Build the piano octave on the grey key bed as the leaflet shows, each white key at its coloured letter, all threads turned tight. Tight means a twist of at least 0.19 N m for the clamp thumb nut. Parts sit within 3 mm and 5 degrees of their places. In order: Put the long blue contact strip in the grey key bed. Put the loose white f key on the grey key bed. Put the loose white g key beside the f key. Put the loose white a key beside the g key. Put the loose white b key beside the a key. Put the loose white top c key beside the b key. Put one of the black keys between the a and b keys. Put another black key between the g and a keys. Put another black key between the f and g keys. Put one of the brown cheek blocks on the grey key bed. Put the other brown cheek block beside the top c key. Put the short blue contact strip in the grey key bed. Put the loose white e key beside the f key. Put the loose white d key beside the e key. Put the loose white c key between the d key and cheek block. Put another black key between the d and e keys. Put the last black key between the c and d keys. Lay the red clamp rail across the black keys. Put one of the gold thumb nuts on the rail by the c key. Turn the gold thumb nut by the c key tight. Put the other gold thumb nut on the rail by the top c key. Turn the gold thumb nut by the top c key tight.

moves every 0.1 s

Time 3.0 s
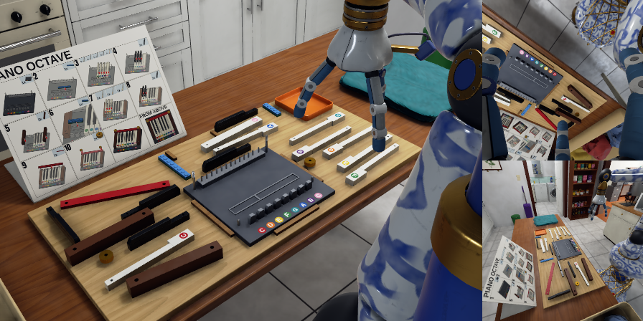C536 R541605426500600500434501425142t500418647i571541647m429541647e555549346

hold
Rt500506500i495497500m505497500
Rt500512500i490494500m510494500
R500501500i490494500m510494500
Rt500509499i491495499m509495499
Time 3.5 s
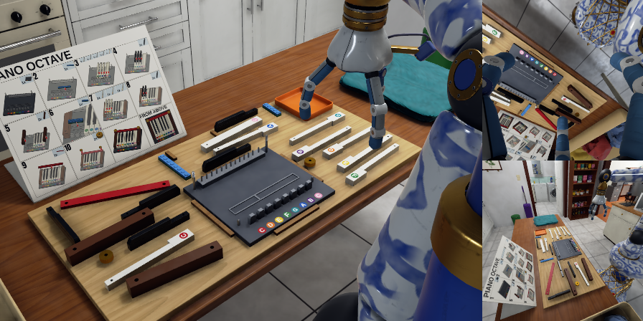C536 R541605426501600500434501425127t500429647i562536647m438536647e555549346

Rt500506500i491495500m509495500
Rt500505500i490495500m510495500
Rt500506500i490494500m510494500
Rt500507500i490494500m510494500
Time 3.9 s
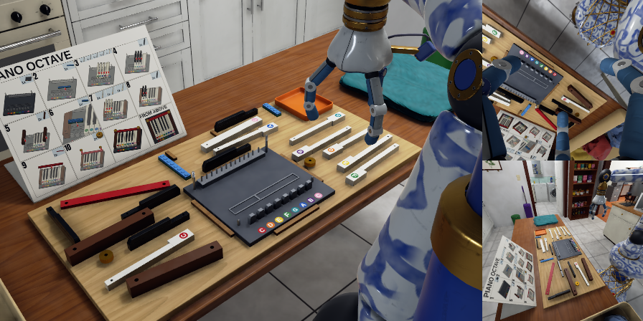C536 R541606426500600500434501425103t500437647i550529647m450529647e555550346

Rt500508500i490494500m510494500
Rt500508500i490494500m510494500
Rt500508500i490494500m510494500
Rt500508500i490494500m510494500
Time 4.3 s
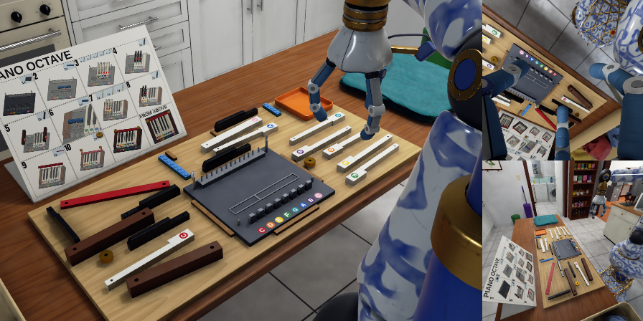C536 R541606426500600500434501425078t500447647i538522647m462522647e555550346

Rt500509500i489494500m511494500
Rt500509500i489494500m511494500
Rt500512500i489494500m511494500
Rt500512500i490494500m510494500
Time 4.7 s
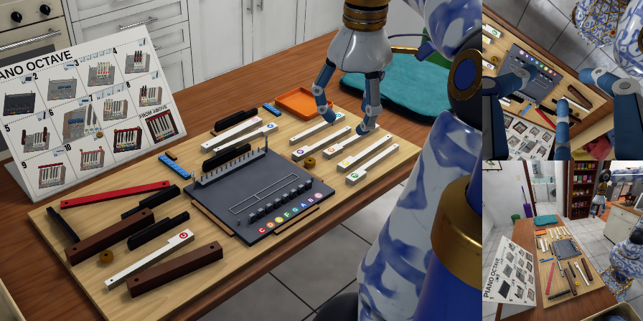C536 R541606426500600500434501425052t500459647i526515647m474515647e555550346

Rt500512500i495497500m505497500
Rt500512500i496497500m504497500
Rt500510500i499499500m501499500
Rt500505498i490494496m510494496
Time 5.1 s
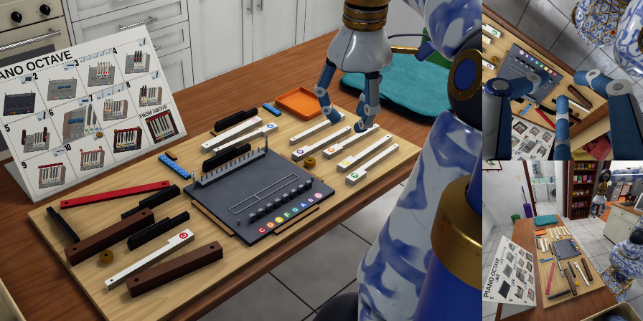C536 R541606426500600500434501425035t500473647i521512647m479512647e555550346

Rt500502500i499500500m501500500
Rt500503499i496498499m504498499
Rt500510497i492495496m508495496
Rt500501501i503501501m497501501
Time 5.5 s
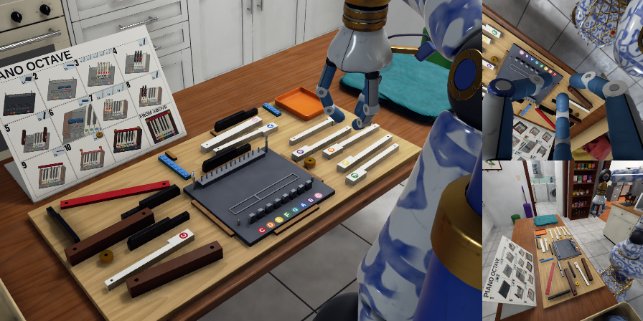C536 R541606426500600500434501425019t500479645i514508644m486508644e555550346

Rt500500501
Ri507504503m493504503
hold
B501498499
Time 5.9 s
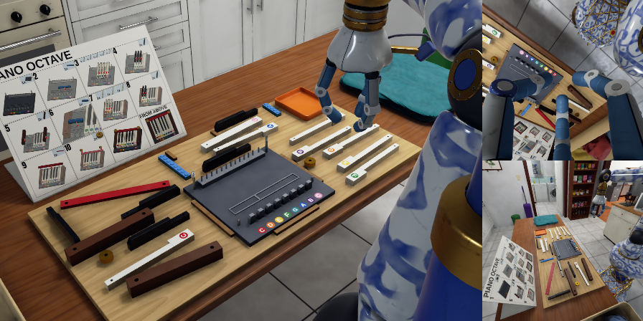C536 R541605426501600500434501425030t500477646i520511647m480511647e555550346

B502491498
B504482497
B506474495
B508467492
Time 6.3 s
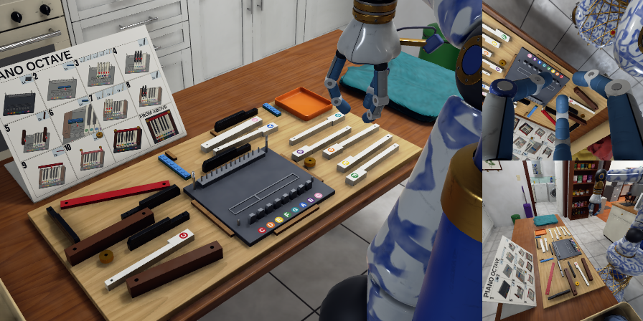C536 R547605434501600501433501426030t500477646i520511647m480511647e559550352

B510460491
B511453490
B512447489
B513444488
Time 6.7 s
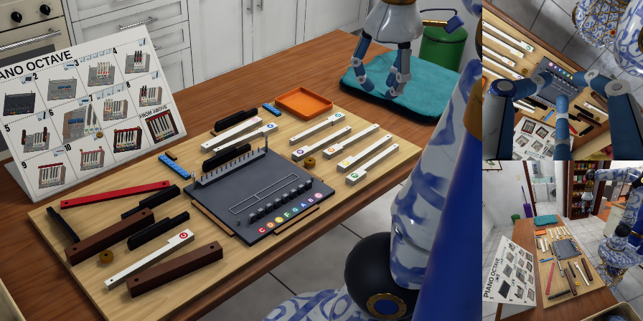C536 R561606454501600500431501428030t500477646i520511647m480511647e569550370

B514441487
B514440487
B514439487
B514441487
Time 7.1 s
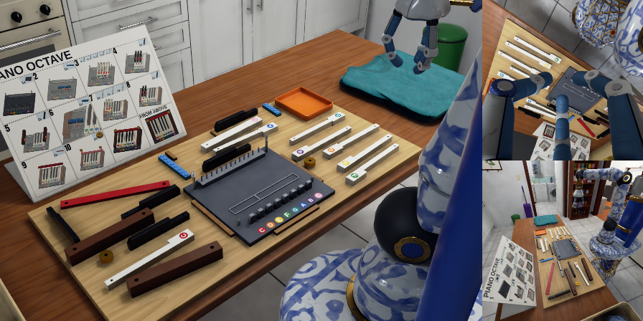C536 R577606474501600500428501430030t500477646i520511647m480511647e584550393

B513443488
B512447488
B512452489
B510458491
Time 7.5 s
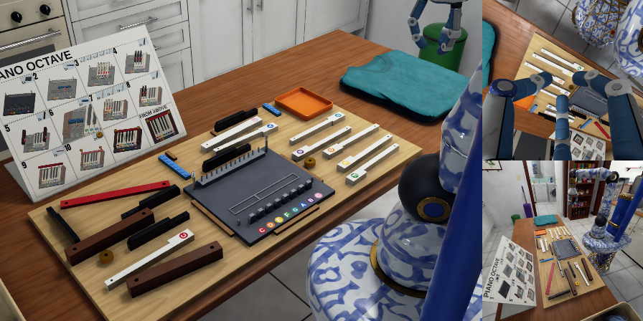C536 R594606494500600500426500433030t500477646i520511647m480511647e598550412

B508465493
B507473494
B505482496
B502490498
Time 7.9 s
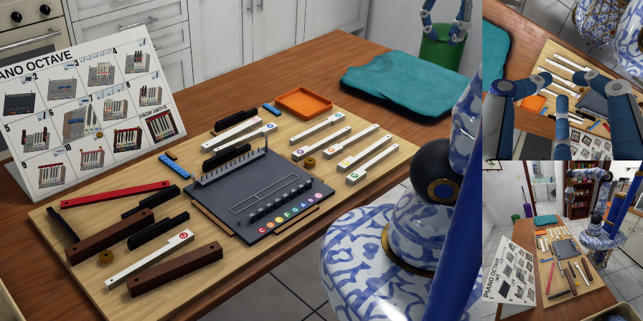C536 R603606505500600500424501435030t500477646i520511647m480511647e605550422

hold
hold
hold
hold
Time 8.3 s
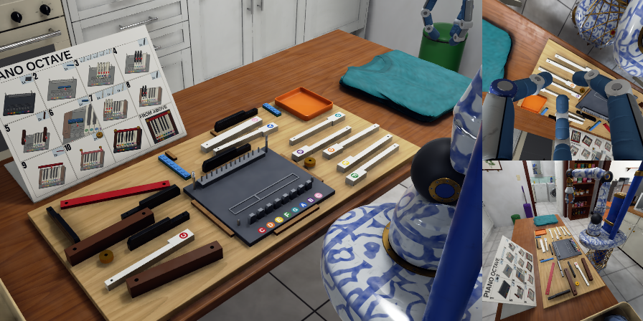C536 R603606505501600500424501435030t500477646i520511647m480511647e606550423

hold
hold
hold
R495498500
R487496499
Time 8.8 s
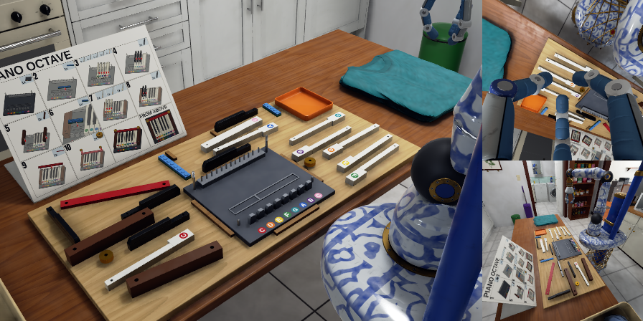C536 R601605505501600500424501435030t500477646i520511647m480511647e605549423

R477497498
R469499497
R459501497
R450501496
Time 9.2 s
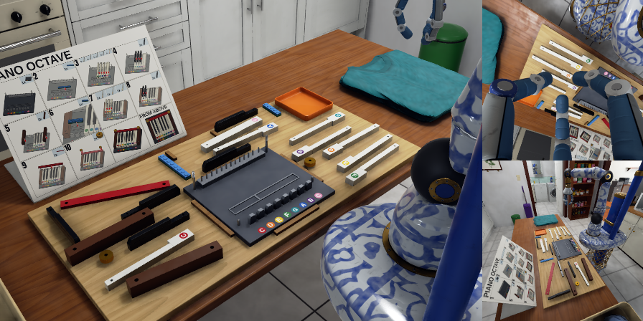C536 R589605504501600501424501435030t500477646i520511647m480511647e602549423

R443502495
R439503495
R437504495500499501500
R438504495
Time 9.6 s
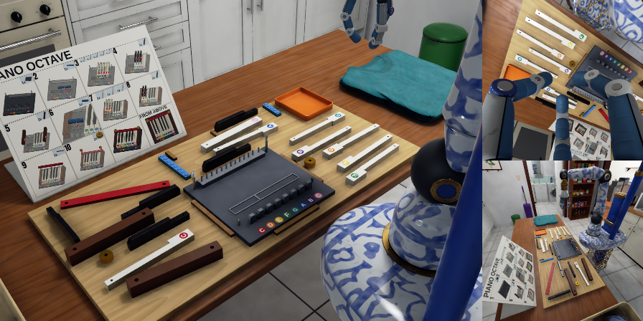C536 R562606503501600500425501434030t500477646i520511647m480511647e593547427

R438506494
R437508495
R437509495
R438510495500499501500
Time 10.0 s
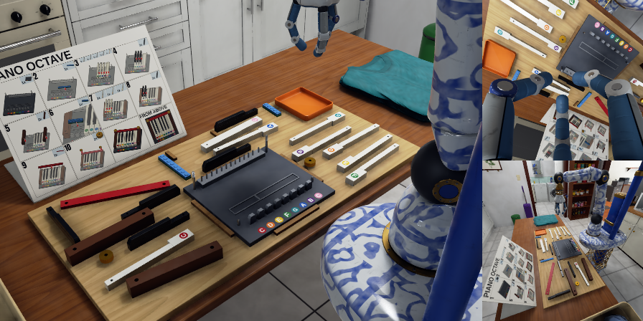C536 R531610501501600500425501434030t500477646i520511647m480511647e576547431

R438512495
R439515496
R439518496e453514504
R440520496
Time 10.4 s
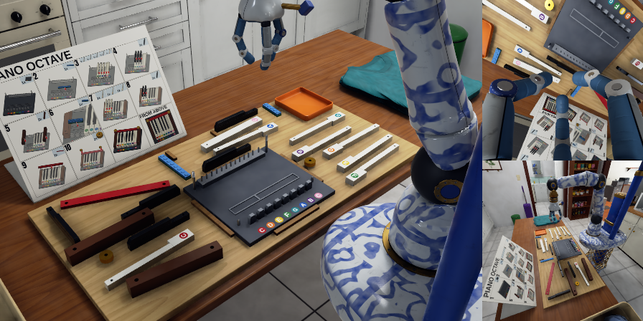C536 R504618499501600500426501433030t500477646i520511647m480511647e555552434

R441523495
R443527496
R445531497500499501500
R447535496
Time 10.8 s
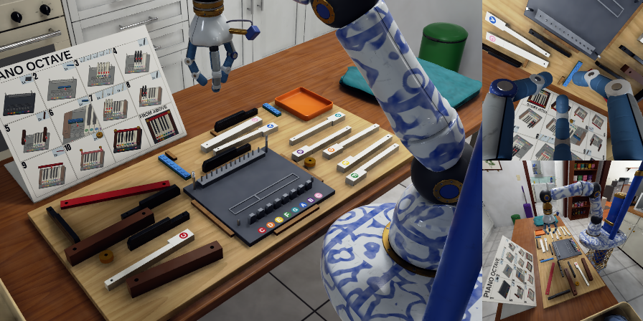C536 R483628498502600499426501433030t500477646i520511647m480511647e537562438

R452540497
R456545497
R462550498e470532504
R469553499
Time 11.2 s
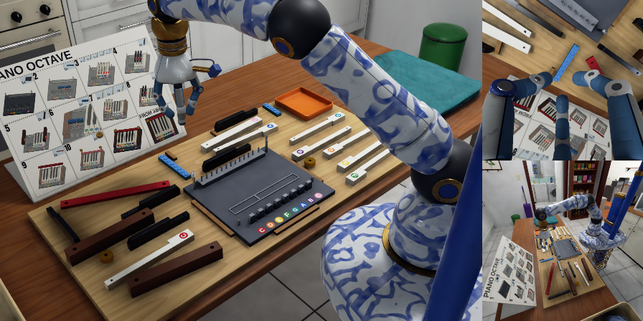C536 R463648497502600499426501433030t500477646i520511647m480511647e522576443

R478552499501499501500
R485549500
R491542500
R496533501
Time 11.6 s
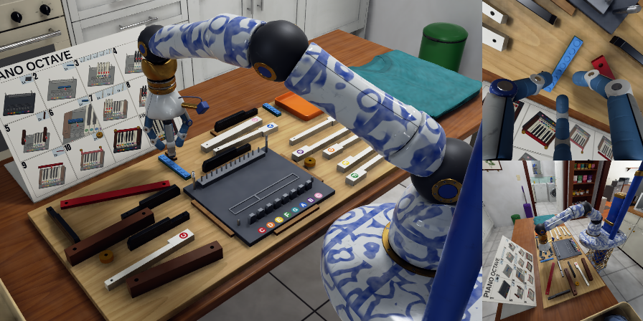C536 R456672497502600499426501432030t500477646i520511647m480511647e514587445

R499523501
R499514500
R500507500
hold
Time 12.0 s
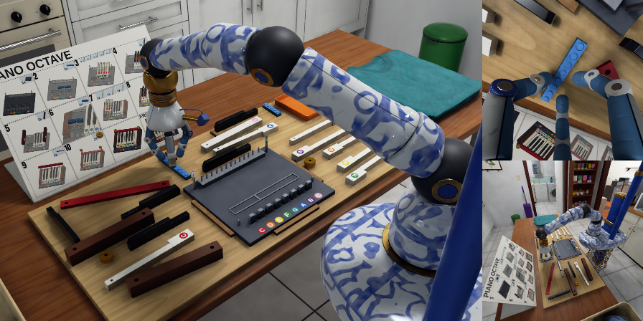C536 R456677497501600500426501432030t500477646i520511647m480511647e513590446

hold
hold
R499505499
R499510498
R499511499
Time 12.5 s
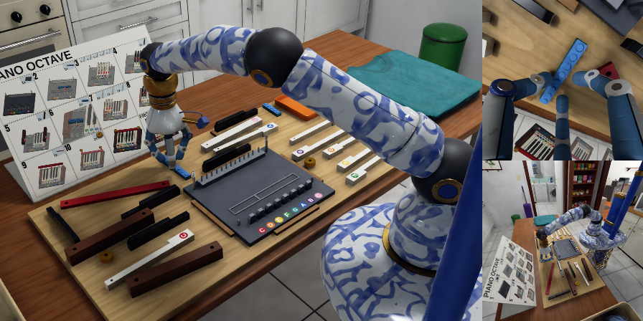C536 R455680497501600500426501432030t500477646i520511647m480511647e513590446

R500509500
R501506500
R501504500
R500502500
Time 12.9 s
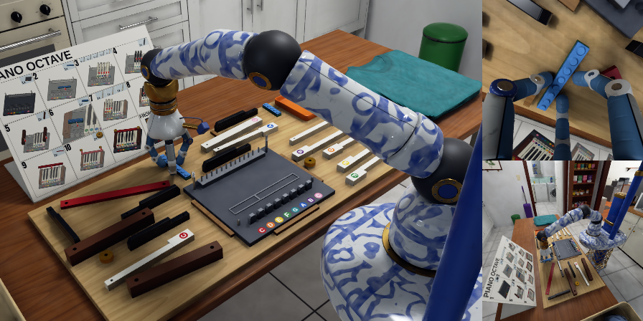C536 R455683497501600500426501432030t500477646i520511647m480511647e512592446

Re498502496
hold
R500499500500501501500t500502500i497499500m503499500
Rt500504500i495498500m505498500
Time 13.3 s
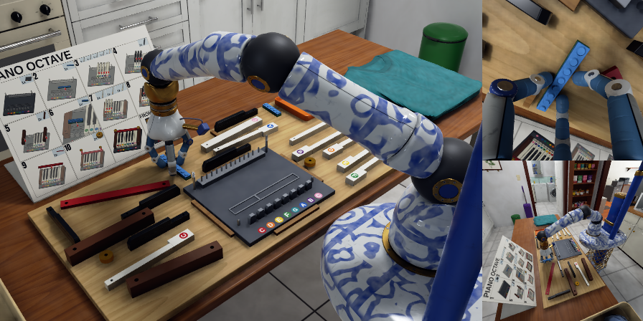C536 R455683497501600500426500432030t500477646i520511647m480511647e512592445

Rt500504500
R500500499t500504500i495497500m505497500
Rt500501500i498499499m502499499
Rt500504498i495497497m505496497
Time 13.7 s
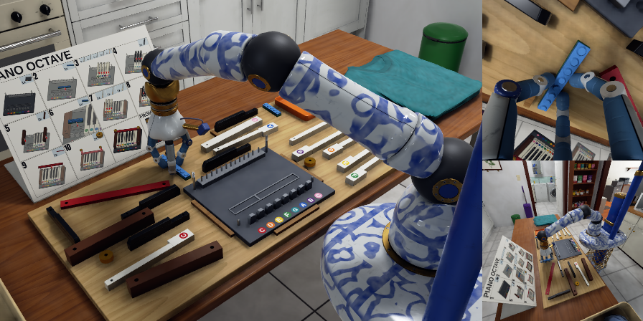C536 R455683497500600500426500433022t500480647i515509647m485509647e512592445

R500500500
Rt500506498i495496498m505496498
hold
hold
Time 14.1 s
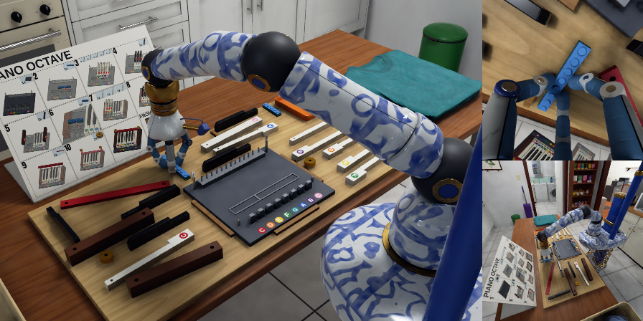C536 R455683497500600500426500433018t500480647i513509646m486509646e512592445

Rt500505498
R500499500
R501496500
R502491500500501500500
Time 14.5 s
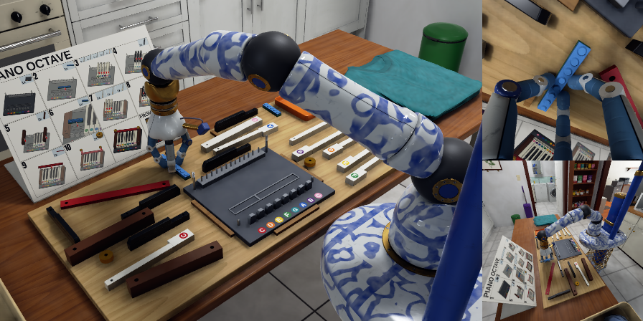C536 R455682497500600500426500433018t500480647i513509646m487509646e512591445

R506484498501504500500
R512479496501509499500
R523477493501517499500
R534478491501525500500
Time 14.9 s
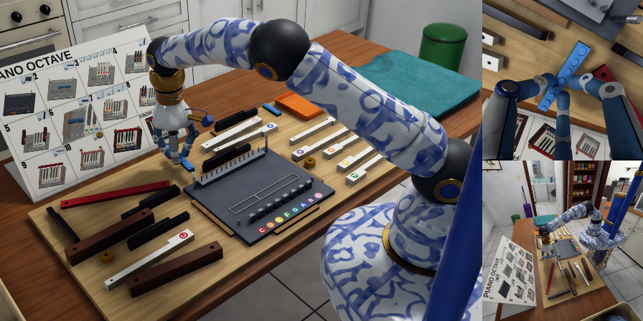C536 R459675495501600501419501441018t500480647i513509646m487509646e516583440

R544482487501532500500
R550488485501538499500e523470471
R553492484502540499500e523474470
R554495484502540500500e525476472
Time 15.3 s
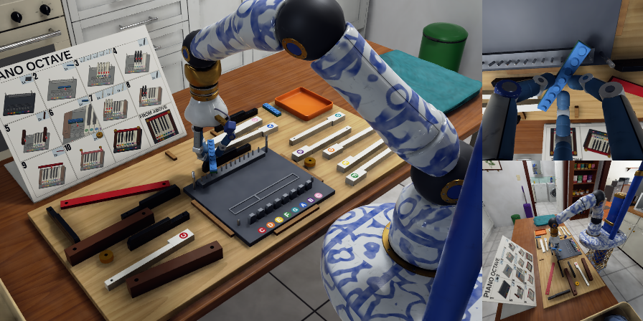C536 R482668488501600504400501496018t500480647i513509646m487509646e526569428

R554499484502541500500
R554502484502541500500
R549505485502537500500
R543508487501532500500e513493483
